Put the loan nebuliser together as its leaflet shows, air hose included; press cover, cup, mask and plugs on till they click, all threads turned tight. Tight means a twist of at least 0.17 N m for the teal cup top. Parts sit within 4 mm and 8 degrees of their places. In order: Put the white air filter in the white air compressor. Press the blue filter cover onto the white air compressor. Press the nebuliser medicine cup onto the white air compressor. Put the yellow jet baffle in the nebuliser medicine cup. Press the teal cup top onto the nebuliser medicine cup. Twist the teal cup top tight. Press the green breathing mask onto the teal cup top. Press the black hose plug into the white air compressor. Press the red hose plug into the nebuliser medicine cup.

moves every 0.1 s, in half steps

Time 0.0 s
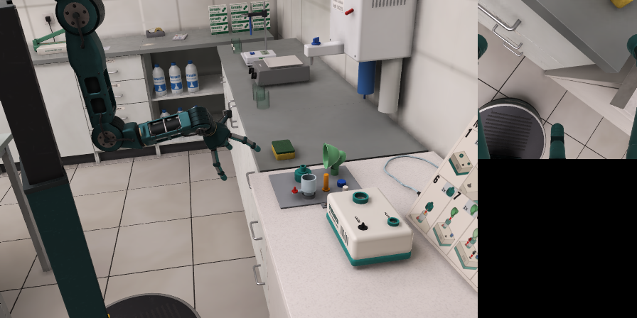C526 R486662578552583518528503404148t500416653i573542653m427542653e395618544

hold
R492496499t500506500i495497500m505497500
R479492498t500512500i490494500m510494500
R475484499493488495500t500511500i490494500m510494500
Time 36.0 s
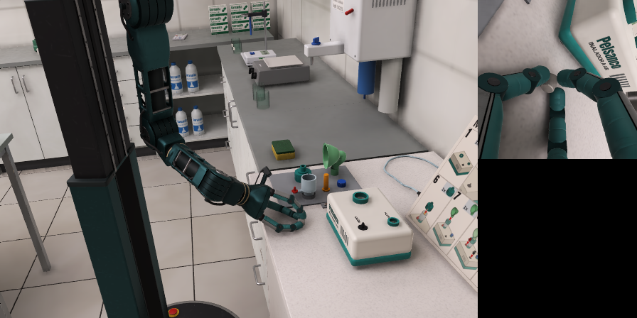C526 R525661481589541481502454411012t500482652i507504653m485509653e436611527

Rt500502499i498499498m503498498
Rt500505498i495497496m507496497
Rt500508496i492495493m511494494
Rt500507497i494497496m508495496
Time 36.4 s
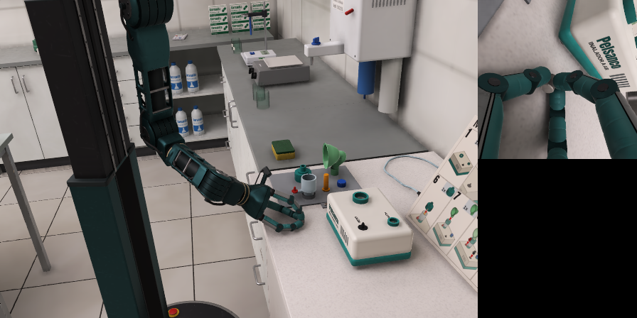C526 R525661481589541481502454411007t500483651i503502650m487507651e436611527

hold
Ri496498498
Rt500505498i498499499m505497498
hold
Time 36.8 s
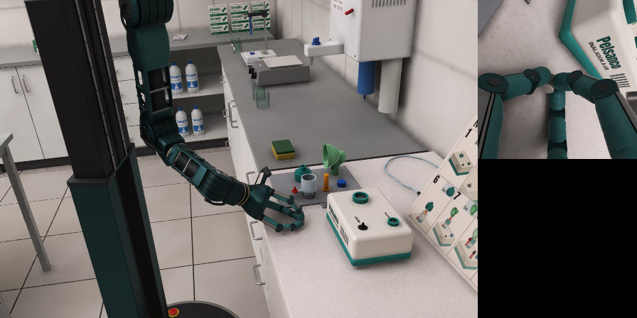C526 R525661481589541481502454411007t500483652i503502650m487507652e436611527

R500498500
R500484500m506496497
R500472500495498502500
R499474502480492512500
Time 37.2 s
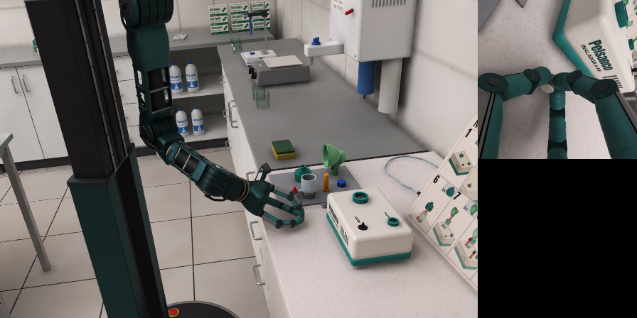C526 R525657481589542481504452412007t500483652i503502650m487507652e435611528

R501484503465484523500
R501492503453476533500
R502496501444470538500
R502498501443466542500t500506497i498498498m506495496
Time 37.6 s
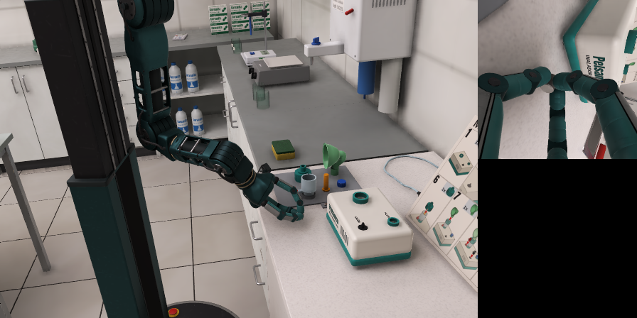C526 R525656482581555479532429437007t500483652i503502650m487507652e434611526

R504498501443464542500t500507497i497497498m508494496
R504498501446460543500t500508496i495496497m508494495
R502500501448458544500t500508497i496496498m508494496
R502498501450456545500i496496498m508494496
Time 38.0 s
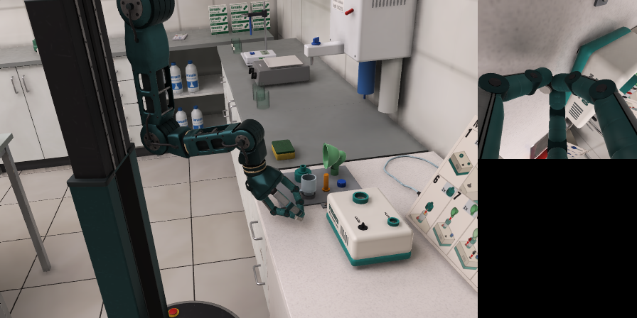C526 R525656482568570477567428480001t500487650i501501649m490506650e438612520

R504500501453454544500i495497497m507494496
R504500501455450545500i494497496m508496496
R502500501458448546500t500497502i503502503m498501502
R501500503460448547500t500500502i502501503m501500502
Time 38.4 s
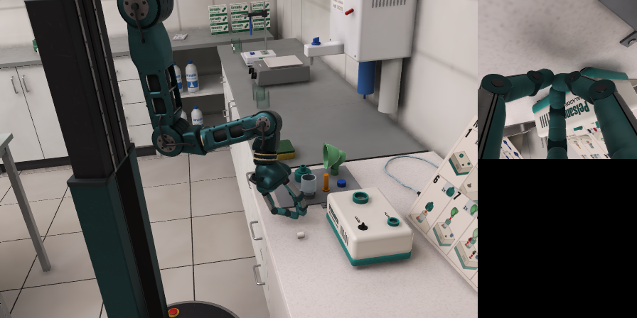C526 R525656482552582475585454527003t500486651i503501651m489506652e446612517

R503500503463446546500t500501502i502501503
R503500503467444545500t500503501m504498500
R502500501472448543500t500505500m505497500
R502500501483468526500t500505500m505497500
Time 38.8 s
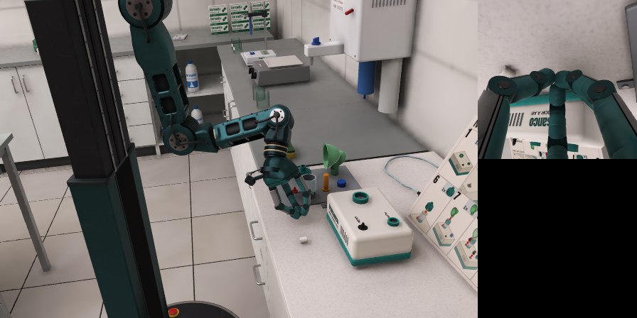C526 R525657483537589473577486562002t500488653i504503653m490506653e453612517

Rt500506499m506497499
R498500499m504498498
Rt500505498i494496497m507496496
Ri494496496m507496496
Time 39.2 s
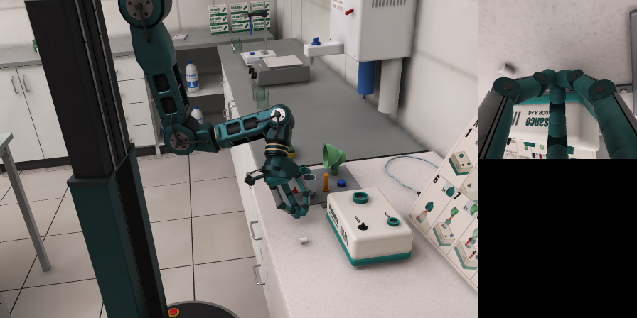C526 R525656483535589473575491566000t500491653i505503654m492504654e453611517

hold
R501498498503502499500t500503498i495497497m506497497
R498494495507508494500t500498498i502501498m500500498
R494492487515516484500t500491499i509505499m493504499
R489496479528528472500t500489499i513507499m489506499
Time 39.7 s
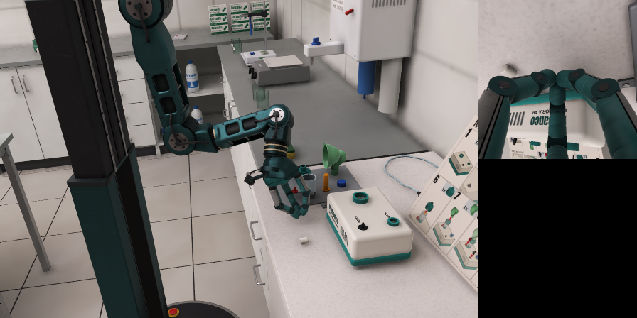C526 R525656482538589475578484561004t500488652i507504652m491505652e452612516

R488500471540538464500t500491500m491505500
R485502468548544461500
R486500464552544460500
R484500464558544462500
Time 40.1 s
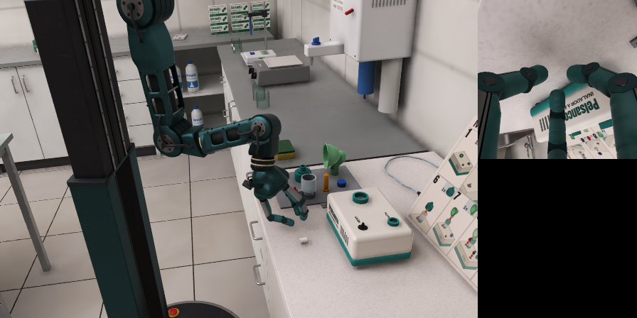C526 R523656476556582489581448526024t500479652i518510652m483510652e447612516

R486500464561542464500
R486502464563540466500
R486502464566538470500
R486502464567536471500
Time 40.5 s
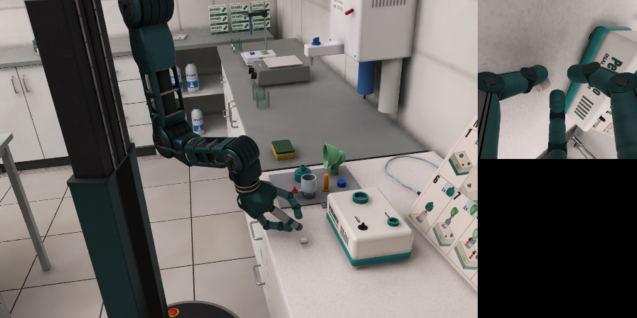C526 R520656469574568504566429475025t500479652i518511652m482510652e447612512

R485502466567532471500
R486504469567528471500
R488502470562524473500
R492500476553518480500
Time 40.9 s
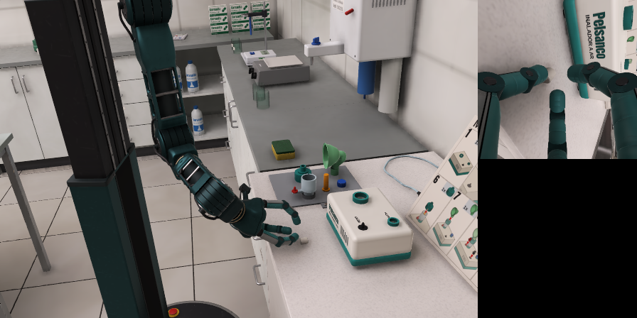C526 R518656462588546514542441431025t500479652i518511652m482510652e449610502

R500502485538508491500
R510504495522502500500
R513504501509498504500
hold
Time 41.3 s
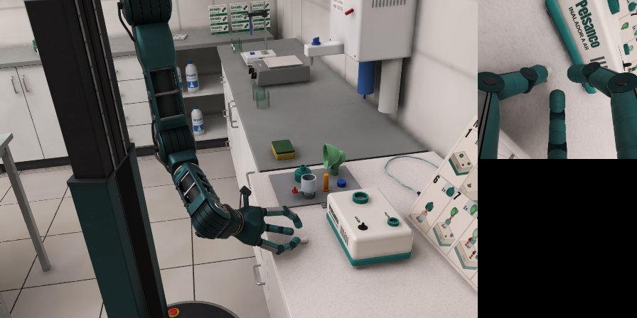C526 R519656460590540519538454420025t500479652i518511652m482510652e451609495

hold
hold
R500500500
R504504501
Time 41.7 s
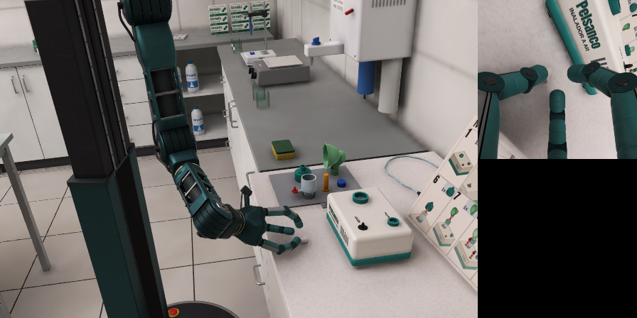C526 R519656461589541520539454420025t500479652i518511652m482510652e451608495

R512512503
R518518503500502500500
R518520503
R516518504
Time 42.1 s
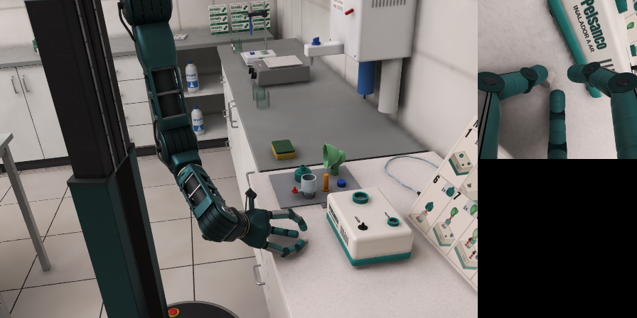C526 R522659461589540519538454420025t500479652i518511652m482510652e453608494

R512514503
R508508501
R504504501
Rt500500501m498501501
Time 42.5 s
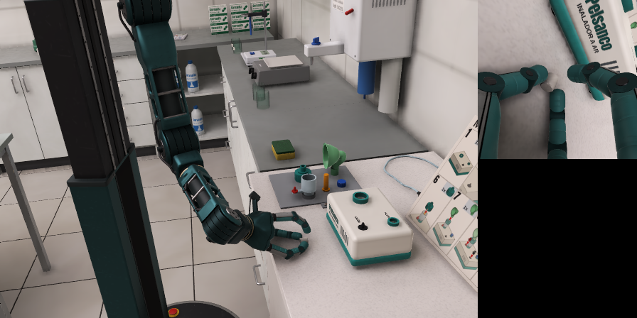C526 R524661461590540519538454420024t500479652i518511652m484509652e454608493

hold
Rm497501501
Rt500503500i498499501m501500501
Rt500506500i496498501m503498501
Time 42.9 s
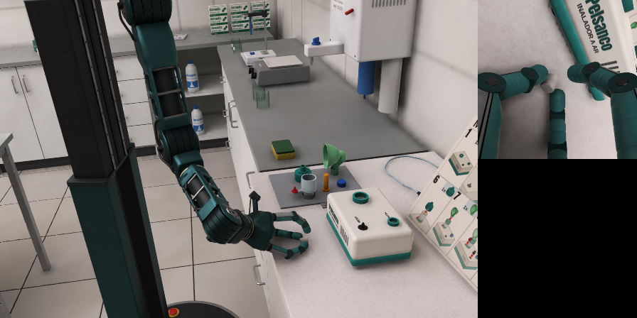C526 R524661461589540519538454420024t500479653i518511652m483510652e453608493

Ri496498500m504498500
Rt500501499i498499499m502499499
Rt500503498i495497497m505497497
Rt500507496i492495496m509495495
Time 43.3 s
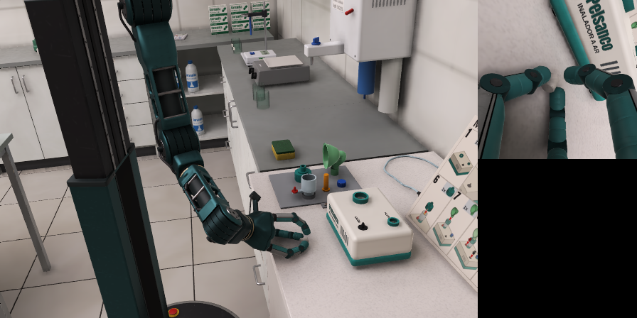C526 R524661461589541519538454420017t500483652i514508652m486508652e454608493

Rt500509496i491495495m510494495
hold
Rt500509496i496498498m510494495
hold
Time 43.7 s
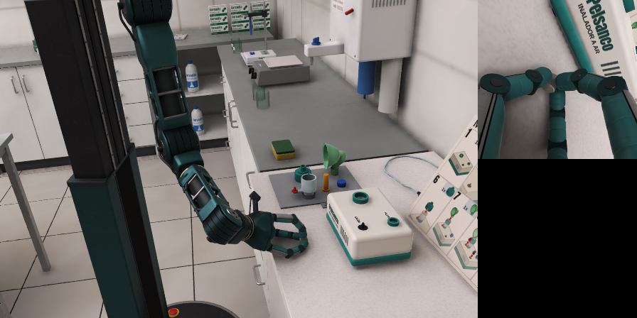C526 R524661462589541519538454420008t500484652i505503647m487508652e454608493

hold
Rt500503501i504502503m501499501
hold
Rt500504500i504503503m502499500
Ri503502502
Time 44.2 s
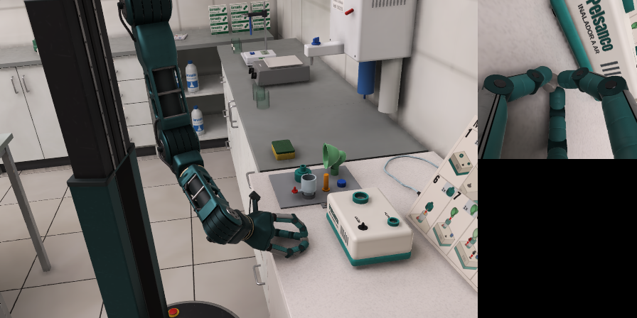C526 R524661462589541519538454420012t500484654i508505650m485509654e454608493

Rt500503499i503502502m504498498
Rt500503500
hold
hold
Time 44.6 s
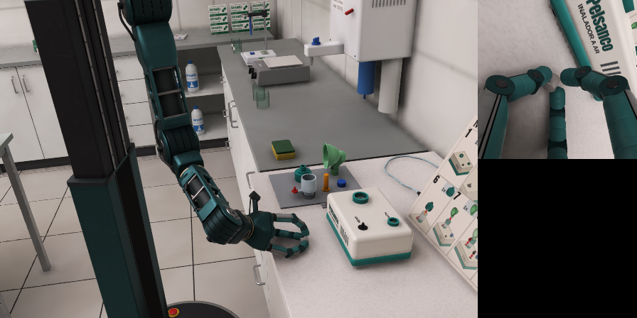C526 R524661462589540519538454420014t500484655i511506652m486508653e454608493

hold
R500488500499500502500
R500474500494498504500
R504474501475492509500i501500501
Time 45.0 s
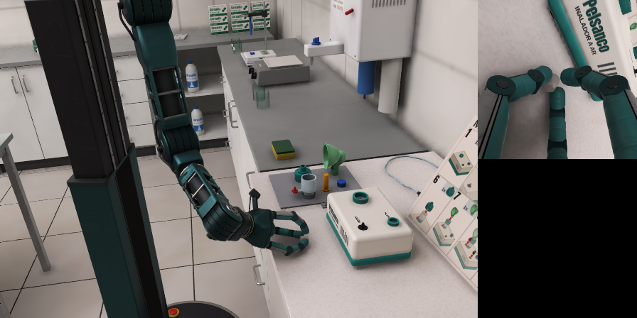C526 R524659462589542519539453421014t500484655i511507652m485509653e453608495

R505486504455484517500m503498499
R504494506441476524500t500503500
R504494506435472528500m502499500
R504496506436468533500
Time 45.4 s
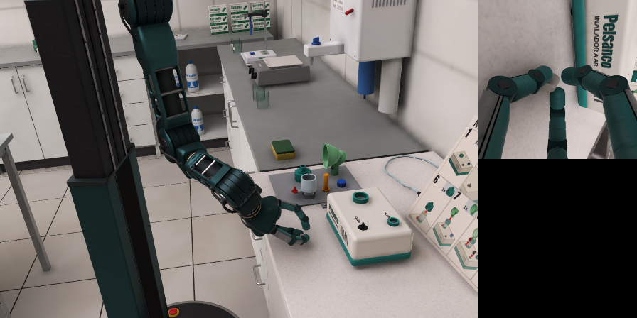C526 R524657462580558513555438444015t500485655i512507653m485509654e453610502

R506496507436466533500
R506496507436462533500
R506498507437460534500
R503498508440458537500
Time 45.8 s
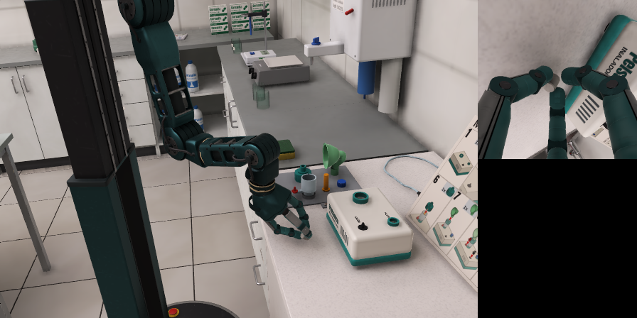C526 R525657463560580498580440497015t500485656i512507653m484509655e455611507

R503498508445456541500
R504498506451454543500
R507498505456452547500
R507498505465452551500
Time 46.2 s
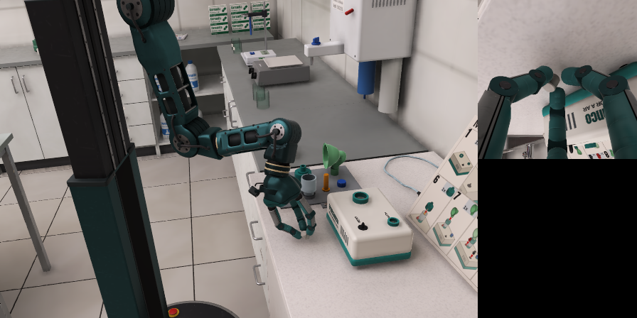C526 R525657464537591483587473542015t500485656i512507653m484509655e460610510

R507498505471454553500
R505498504477462547500
R505500504484470537500
R501506503491480522500
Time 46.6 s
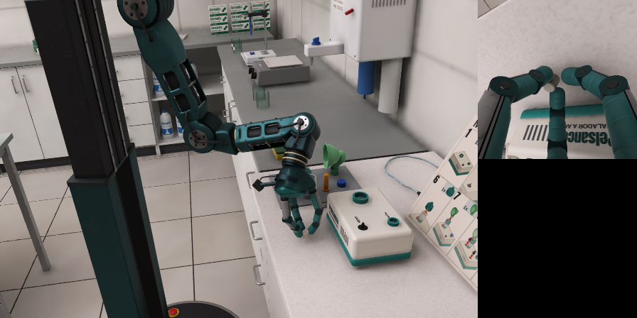C526 R525657465512596474574509567015t500485656i512507653m484509655e468608510

R500510500496490511500
R498508499
R500504500
hold
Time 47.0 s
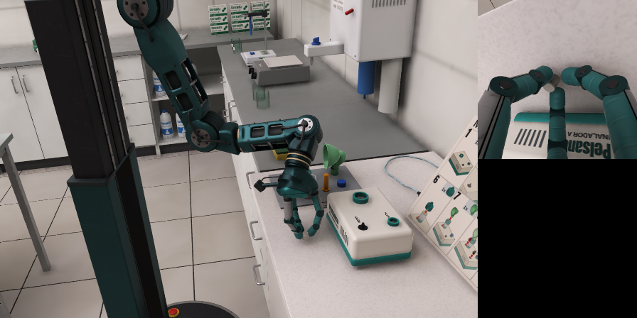C526 R525658465508596472570515570015t500485656i512507653m484509655e469608511

hold
R500508500
R500516500
R500516500
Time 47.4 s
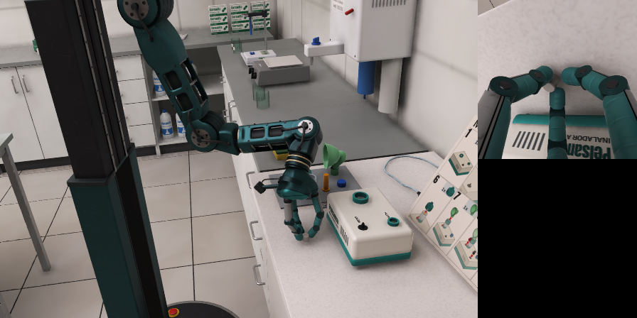C526 R525660465508596472570514570015t500485656i512507653m484509655e469608511

R500512500
hold
hold
hold
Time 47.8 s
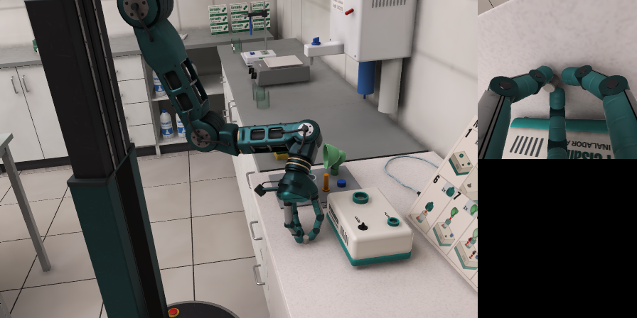C526 R525661465508596472570514570015t500485656i512507653m484509655e469608511

R500502500t500497500m497501500
hold
hold
Rt500497499m497502500
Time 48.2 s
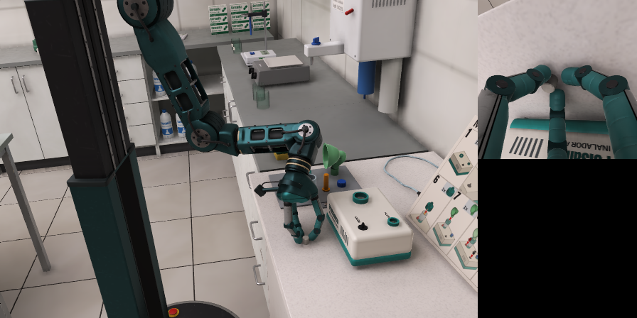C526 R525661465508596472570514570018t500483656i512507653m482510655e469608511

Rt500497499m498501500
Rt500497499m499500500
Rt500496500
Rt500495500
